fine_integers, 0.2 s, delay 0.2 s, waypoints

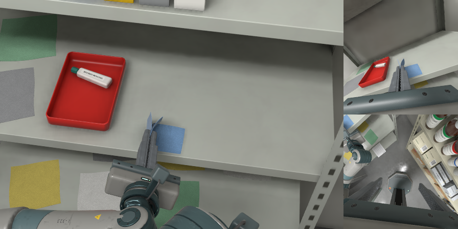R 441 44 271, 0 0 -100, 0 -100 0, 128. L 670 447 59, 61 73 -29, 69 -68 -26, 2. Camera 305 -107 997, 37 49 -79, 80 -59 1
44097,4356,27114,31393,-21,-19,12800,67024,44716,5903,-20169,-6204,-13069,223

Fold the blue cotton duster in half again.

44079,4382,27118,31406,-13,-17,12800,68080,43687,6103,-19525,-3753,-10938,0
